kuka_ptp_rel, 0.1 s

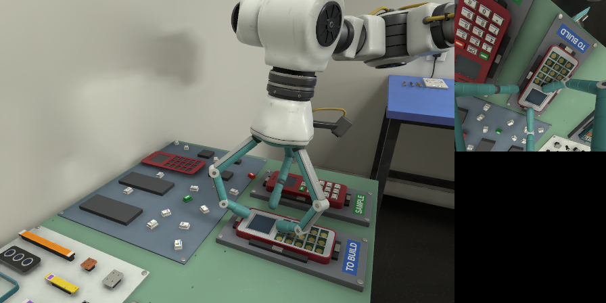R joints 77 14 -82 109 -108 90 158, 368 130 802, 1 15 -99, -42 90 13, 48, tips 0 -30 168, 27 16 168, -26 15 168. Torso joints 277. Base. Camera 117 402 1105, 70 -57 -43, -63 -78 -1

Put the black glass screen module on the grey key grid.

PTP_REL {A1 0.76, A2 -0.95, A3 0.04, A4 -1.60, A5 0.73, A6 0.13, A7 -3.32}
GRIP(31.2)
SET_thumb({thumb_x 0.0, thumb_y 4.9, thumb_z 0.0})
SET_index({index_x -4.3, index_y -2.4, index_z 0.3})
SET_middle({middle_x 4.2, middle_y -2.6, middle_z 0.0})
